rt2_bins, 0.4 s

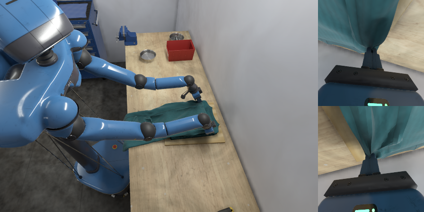R 821 -130 957, 48 12 -87, -2 99 13, 3. L 816 116 955, 48 -11 -87, -2 99 -14, 4. Base. Camera 372 -625 1991, 11 57 -81, 99 -15 3

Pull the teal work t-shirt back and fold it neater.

0 137 127 128 128 128 128 255 139 128 128 128 128 128 251 128 128 128
